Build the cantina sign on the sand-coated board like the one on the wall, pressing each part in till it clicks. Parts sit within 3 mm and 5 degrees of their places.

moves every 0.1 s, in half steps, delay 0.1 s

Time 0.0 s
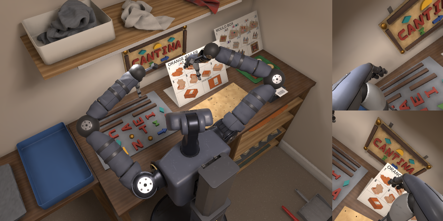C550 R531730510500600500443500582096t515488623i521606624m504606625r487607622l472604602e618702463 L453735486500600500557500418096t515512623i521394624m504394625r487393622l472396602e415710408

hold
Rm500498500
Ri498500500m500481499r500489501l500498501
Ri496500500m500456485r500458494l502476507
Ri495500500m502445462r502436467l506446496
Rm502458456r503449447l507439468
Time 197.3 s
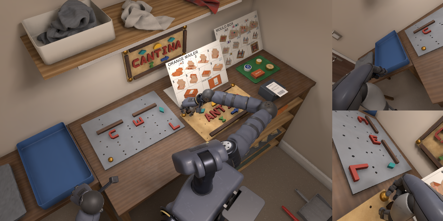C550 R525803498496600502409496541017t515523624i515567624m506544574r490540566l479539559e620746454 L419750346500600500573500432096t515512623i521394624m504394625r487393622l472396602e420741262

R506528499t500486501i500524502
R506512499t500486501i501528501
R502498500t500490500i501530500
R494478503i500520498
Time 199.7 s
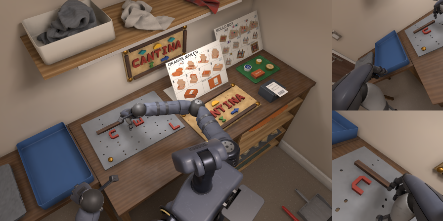C550 R434793472490599492439500579042t515508625i515586626m506544574r490540566l479539559e532761472 L419750347500600500573500432096t515512623i521394624m504394625r487393622l472396602e420741262

R428524478498510504500
R455532487500506502500
R482524496
R496508500
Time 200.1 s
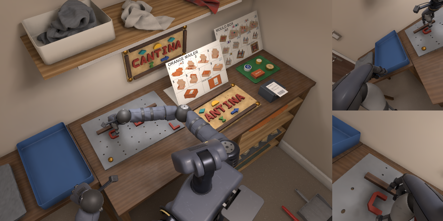C550 R417798467488599491446501584042t515508625i515586626m506544574r490540566l479539559e517761463 L419750347500600500573500432096t515512623i521394624m504394625r487393622l472396602e420741262

R502500500500500502500
hold
hold
R500510502
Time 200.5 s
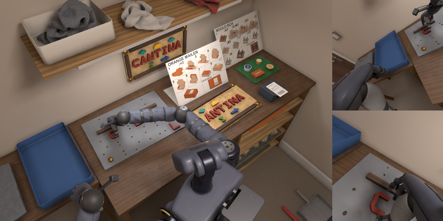C550 R417799467487599491446500584042t515508625i515586626m506544574r490540566l479539559e516762463 L419750347500600500573500432096t515512623i521394624m504394625r487393622l472396602e420741262

R502520504500502500500
R502526502
R500526500
R500522500
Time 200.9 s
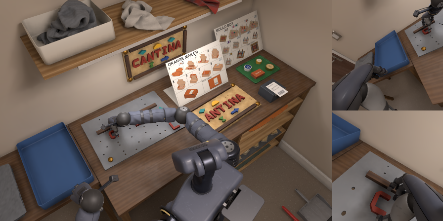C550 R417802467487599491447500585042t515508625i515586626m506544574r490540566l479539559e517764463 L419750347500600500573500432096t515512623i521394624m504394625r487393622l472396602e420741262

R500514500
R500506500
hold
hold
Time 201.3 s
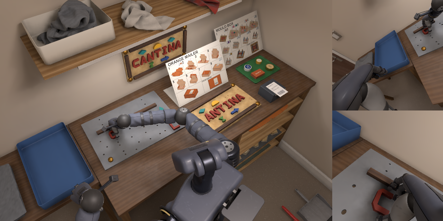C550 R417806467487599491447500585042t515508625i515586626m506544574r490540566l479539559e517766463 L419750347500600500573500432096t515512623i521394624m504394625r487393622l472396602e420741262

Rt500503500i500497500
hold
Rt500503500i500497500
Rt500503500i500496500
Rt500503500i500496500
Rt500503500i500496500
Rt500501500i500498500
Rt500507499i501492499m500500499r500500499l500500499
Rt501513498i502486498m500500497r500500497l500500497
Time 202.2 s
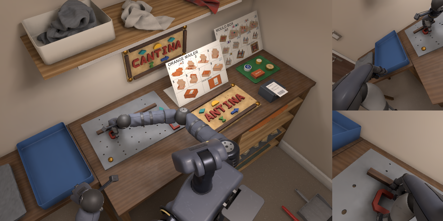C550 R417806467487599491447500585035t515512625i515580626m506544574r490540566l479539559e517766463 L419750347500600500573500432096t515512623i521394624m504394625r487393622l472396602e420741262

Rt501516498i502485498l501500497
R502496500t501518498i501483497m500500497r500500497
R502486500i501483497m500500497r500500497l501501498
R504472502m500500497l501501498
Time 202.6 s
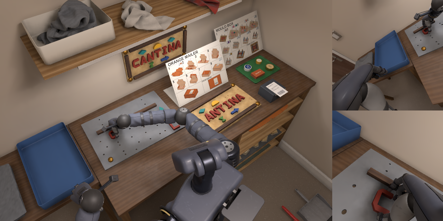C550 R417806467487599491447500585033t515513624i515579625m506544571r490540563l479539556e517765463 L419750347500600500573500432096t515512623i521394624m504394625r487393622l472396602e420741262

R510458503m500500497r500500497l500500498
R532452505m500500497r500500497l500500498
R565454513500498500500
R592466520500496500500m500500497r500501498l500501498e586488546
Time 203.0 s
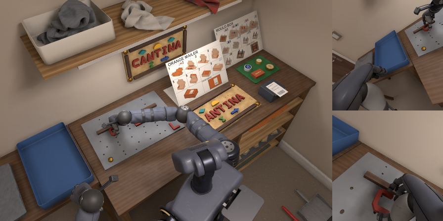C550 R420798468487599492447500585033t515513624i515578625m506544567r490540559l479540554e519762465 L419750347500600500573500432096t515512623i521394624m504394625r487393622l472396602e420741262

R606484524e602492545
R608496526498498500500
R608500526m500501498r499501499l500501499
R608498528498496500500
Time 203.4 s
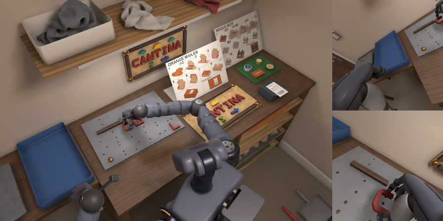C550 R441793472486599491445500584033t515513624i515578625m506544564r490541558l479541552e539761474 L419750348500600500573500432096t515512623i521394624m504394625r487393622l472396602e420741262

R608498528
R607498530r500501499
R606498528498498498500
R606498528e614482490
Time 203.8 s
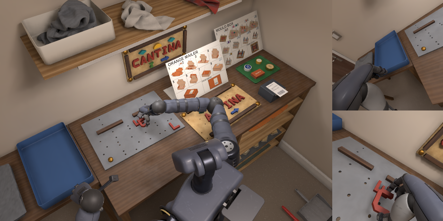C550 R464793478486599491444500583034t515513624i515578625m506545563r490542557l478542551e563762477 L419750348500600500573500432096t515512623i521394624m504394625r487393622l472396602e420741262

R606498528e613478482
R606498528e612478474
R606498524498498500500e611474464
R608498522
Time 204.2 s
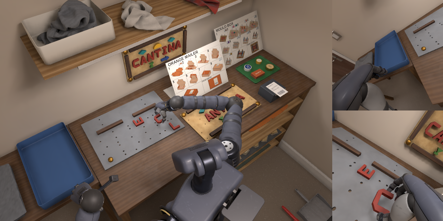C550 R487792484487599490443500582034t515513624i515578625m506545563r490542556l478542551e588758473 L419750347500600500573500432096t515512623i521394624m504394625r487393622l472396602e420741262

R608498520
R609500516
R607502512500498498500
R608502508
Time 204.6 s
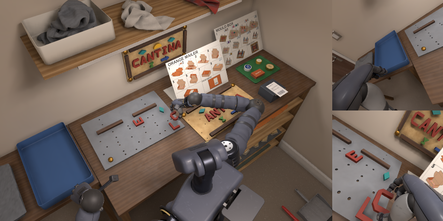C550 R511792488487599490442501582034t515513624i515578625m506545563r490542556l478542551e611751461 L419750347500600500573500432096t515512623i521394624m504394625r487393622l472396602e420741262

R608502506
R609506500
R607512496
R591522494
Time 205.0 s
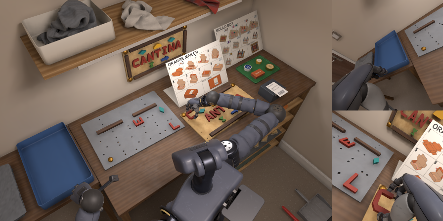C550 R534793489487599490442501581034t515513624i515578625m506545563r490542556l478542551e629742442 L419750347500600500573500432096t515512623i521394624m504394625r487393622l472396602e420741262

R561534497
R532532498
R512516499500500498500
R502504500
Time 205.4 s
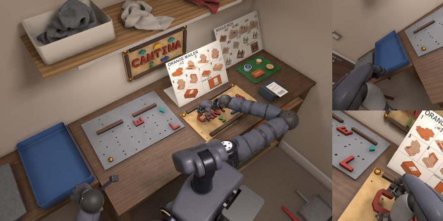C550 R548799488487599490442501581034t515513624i515578625m506545563r490542556l478542551e635737430 L419750347500600500573500432096t515512623i521394624m504394625r487393622l472396602e420741262

hold
hold
R500508496500500502500
R501516492
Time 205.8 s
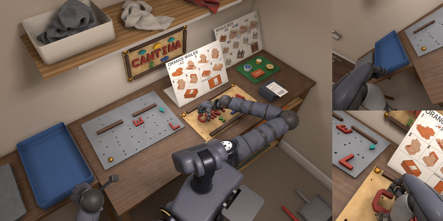C550 R549799488488599490442501581034t515513624i515578625m506545563r490542556l478542551e635737430 L419750347500600500573500432096t515512623i521394624m504394625r487393622l472396602e420741262

R501518494
R500518500
R498514504
R500512504
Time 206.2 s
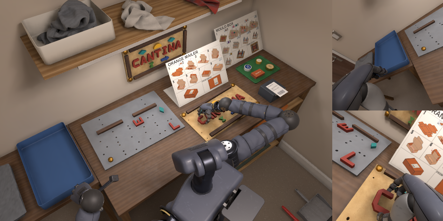C550 R549803487487599490442501581034t515513624i515578625m506545563r490542556l478542551e635737430 L419750347500600500573500432096t515512623i521394624m504394625r487393622l472396602e420741262

R500512502
R500510500
R500506500
hold
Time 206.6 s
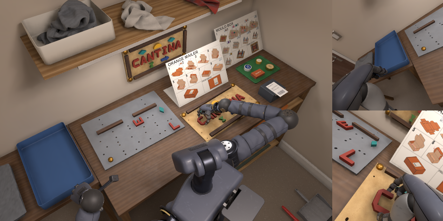C550 R549805488487599490442501581034t515513624i515578625m506545563r490542556l478542551e635737431 L419750347500600500573500432096t515512623i521394624m504394625r487393622l472396602e420741262

hold
Rt501513499i502488499
R500498500t500504500i500496500
Rt500499500i500501500
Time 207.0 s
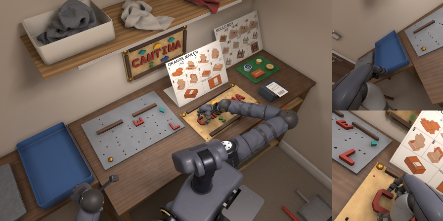C550 R549806488487599490442501581034t515513624i515578625m506545563r490542556l478542551e635737431 L419750347500600500573500432096t515512623i521394624m504394625r487393622l472396602e420741262

R500496500t500498500i499502500
R500488500t500497500i500503500
R500480500500498500500t500496500i500504500
R500478500
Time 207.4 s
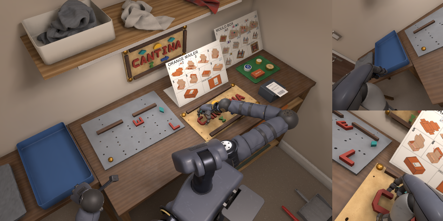C550 R549804488487599490442501581038t515510625i514581625m506545563r490542556l478542551e635737431 L419750348500600500573500432096t515512623i521394624m504394625r487393622l472396602e420741262

R500482500t500499500m500499505r500500503l501498502
R500490500i500501500m500499506r500499504l500498505
Rt500501500m500500506r500498507l500499504
Rm500500506l500499503
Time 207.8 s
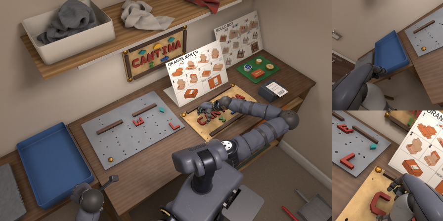C550 R549801488487599490441501581041t515508625i515584625m506544567r490542559l479540553e635736430 L419750347500600500573500432096t515512623i521394624m504394625r487393622l472396602e420741262

Rm500500505r500499505
Rt500503500i500496500m500499505l501499504
R500498498t500511500i500488500r500500502
R502498498t500511500m500500501e502508498
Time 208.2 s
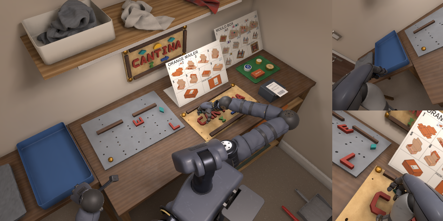C550 R549801488487599490441501581040t515509625i515584625m506544573r490540565l478539557e635736430 L419750347500600500573500432096t515512623i521394624m504394625r487393622l472396602e420741262

R502500500t500510500i500488500
R500502500t500509500i500494500
R500504500t500501499i501496499
Rt501506499i502490498m500500498r500501498l500501499
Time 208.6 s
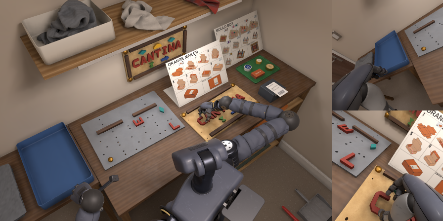C550 R549801488487599490441501581020t515521625i515570626m506544574r490540566l479539559e635737430 L419750347500600500573500432096t515512623i521394624m504394625r487393622l472396602e420741262

R500502500t501500500i500498500m500500501r500500501l500501500
R500502500t500506499i500495499m500500499r500500499
R500504500t500501501i499504501m500500501r500500501l500500501
hold
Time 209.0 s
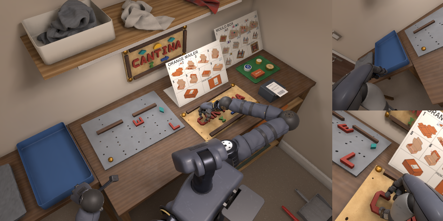C550 R549801488487599490441501581014t515525624i516565625m506543574r490540566l479540559e635737430 L419750347500600500573500432096t515512623i521394624m504394625r487393622l472396602e420741262

R500502500
R500504500
R500512500
R500522498
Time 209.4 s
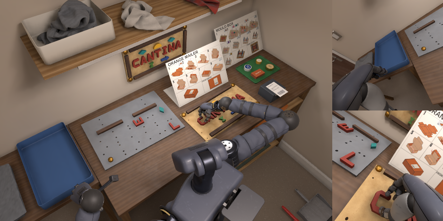C550 R549802488487599490441501581015t515525625i515568625m506544574r490540566l478539560e635737430 L419750347500600500573500432096t515512623i521394624m504394625r487393622l472396602e420741262

R500530498t500500499i500501500
R500538500498500500500
R500540500
Ri500499500
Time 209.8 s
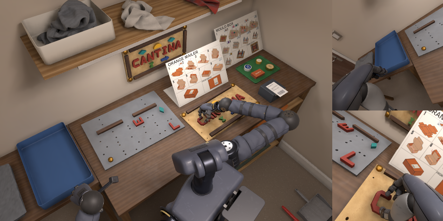C550 R549803488487599491441500581016t515525624i515567625m506544574r490540566l478539560e635737431 L419750346500600500573500432096t515512623i521394624m504394625r487393622l472396602e420741262

R502538500t501507500i501494499m500500499r500500499l501500499
Rt502513498i502488497m500500497r500500497l501500497
R502536500t502515497i502486496m500500498r500500498l501500498
R502524502t502510499i501494499l500500499
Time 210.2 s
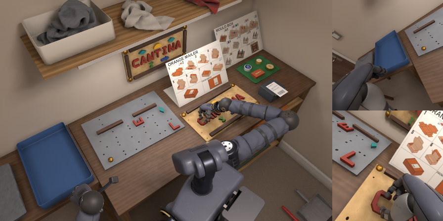C550 R549803487487599490441501581010t514527623i516560623m507544572r490540564l479540558e635737431 L419750346500600500573500432096t515512623i521394624m504394625r487393622l472396602e420741262

R499510506t501500501i499508502m500500501r500500501l500500501
R497494506t500494502i498516504m500500502r500500502l500500502
R496478504t499493501
R488460499502496502500t500494501m500500502
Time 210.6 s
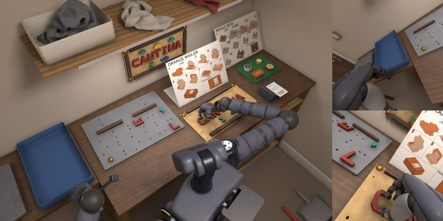C550 R549802488488599489441502581014t515526624i516567625m507544573r490540565l479539559e635737431 L419750348500600500573500432096t515512623i521394624m504394625r487393622l472396602e420741262

R477452493502492500500t500497501
R445458490504480500500
R413470484504470500500t500501500
R396480478504464500500
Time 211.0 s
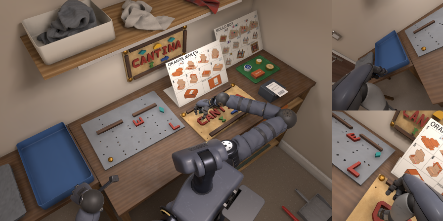C550 R540793486488599490433500574021t515521625i515571626m507543575r490540566l479539559e634738433 L419749347500600500573500432096t515512623i521394624m504394625r487393622l472396602e420741262

R392488474504464498500
R395492468504464498500
R397494465504464500500
R398496461504466500500
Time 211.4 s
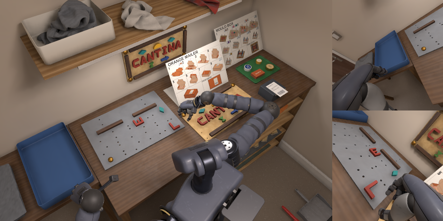C550 R518790480492599490415499553020t515522624i515571626m507544575r490540566l479539559e622745451 L419750347500600500573500432096t515512623i521394624m504394625r487393622l472396602e420741262

R398498457504466500500
R398500455504466500500
R401502453504468500500e404532554
R403502451504470500500e400524545
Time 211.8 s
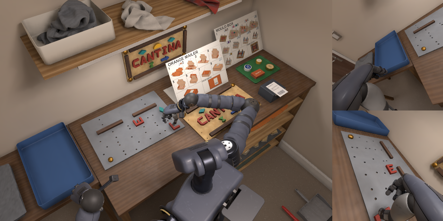C550 R495790471495599491405498530020t515522624i515571626m507544575r490540566l479539559e603754466 L419750348500600500573500432096t515512623i521394624m504394625r487393622l472396602e420741262

R403502449504470500500e395520539
R403504447504470500500
R403504445504468500500
R406504443504470500500
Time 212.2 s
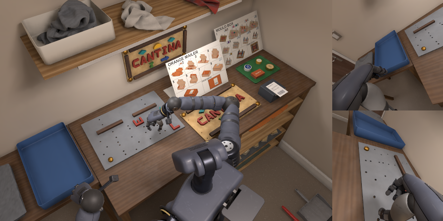C550 R474791460497600493400498507020t515522624i515571626m507544575r490540566l479539559e580759475 L419750347500600500573500432096t515512623i521394624m504394625r487393622l472396602e420741262

R408506442504470500500
R408506442504470500500
R408506442504472500500e390506490
R408506442504472500500e395496484
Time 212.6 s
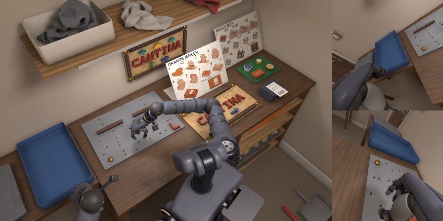C550 R454792447499600495401498484020t515522624i515571626m507544575r490540566l479539559e556762477 L419750347500600500573500432096t515512623i521394624m504394625r487393622l472396602e420741262

R408504442504472500500e396496476
R408504442502472500500
R408504442502472502500
R410508442504470502500
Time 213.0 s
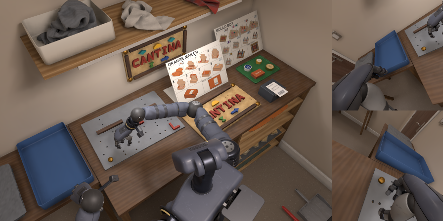C550 R434793435500600497407499464020t515522624i515571626m507544575r490540566l479539559e532762471 L419750347500600500573500432096t515512623i521394624m504394625r487393622l472396602e420741262

R413514446504472500500
R436526459504480500500
R462534476502488502500
R485524492
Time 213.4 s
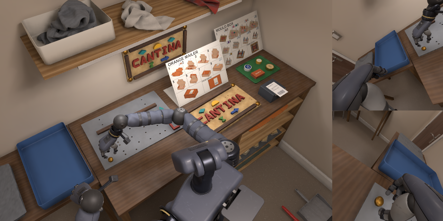C550 R418797425501600500415501447020t515522624i515571626m507544575r490540566l479539559e513763461 L419750347500600500573500432096t515512623i521394624m504394625r487393622l472396602e420741262

hold
hold
hold
R500510500
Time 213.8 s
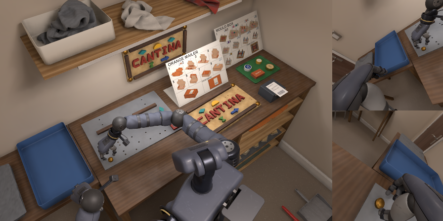C550 R417799424500600500415500447020t515522624i515571626m507544575r490540566l479539559e511765459 L419750347500600500573500432096t515512623i521394624m504394625r487393622l472396602e420741262

R500520500
R500526500
R500526500
R502520500
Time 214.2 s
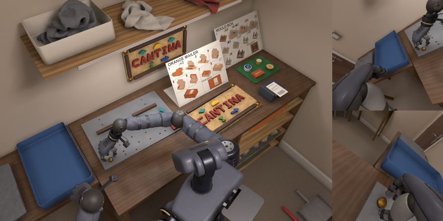C550 R417804424500600500415500447020t515522624i515571626m507544575r490540566l479539559e512766459 L419750347500600500573500432096t515512623i521394624m504394625r487393622l472396602e420741262

R502512500
R500506500
hold
hold
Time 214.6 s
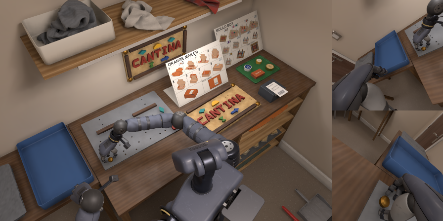C550 R417806424500600500415500447020t515522624i515571626m507544575r490540566l479539559e512768459 L419750347500600500573500432096t515512623i521394624m504394625r487393622l472396602e420741262

Rt500505500i500494500
hold
Rt500505500i500493500
Rt500505500i500493500
Rt500502500i500495499
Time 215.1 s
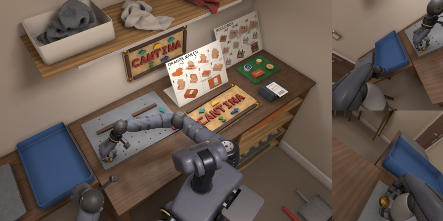C550 R417806424500600500415500447014t515526625i515567626m507544575r490540566l479539559e512768458 L419750347500600500573500432096t515512623i521394624m504394625r487393622l472396602e420741262

Rt500507498i501491497m500500498r500500499l500500499
Rt501511497i502488496m500500497r500500497l500500497
Rt501512496
R500496500t501513497i502488497m500500497r500500497
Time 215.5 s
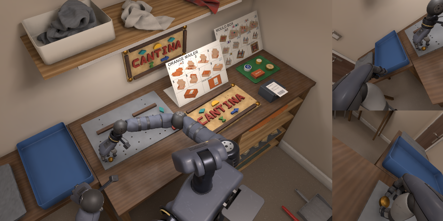C550 R417806424500600500415500447012t515527624i515564625m507544573r490540564l479540558e512768458 L419750347500600500573500432096t515512623i521394624m504394625r487393622l472396602e420741262

R500488500m500500497r500500497l501501498
R502474500t501511497i502490497m500500497l501501498e499478506
R508458501502498500500t501507498i501493498m500500497r500500497l501501498
R527450507502494500500t500506499i500494499m500500497r500501498l500500498
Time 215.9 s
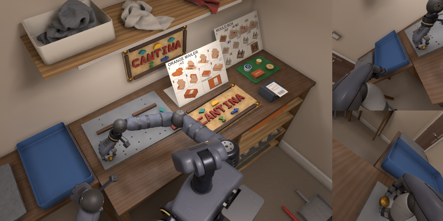C550 R417802424500600500415500447012t515527624i516565626m507544569r490540561l479540555e512766459 L419750347500600500573500432096t515512623i521394624m504394625r487393622l472396602e420741262

R559452515500486500500m500500497
R586466522498480500500
R600484525498476500500i501493498r499501500
R604496526500476498500t501508498i502492497
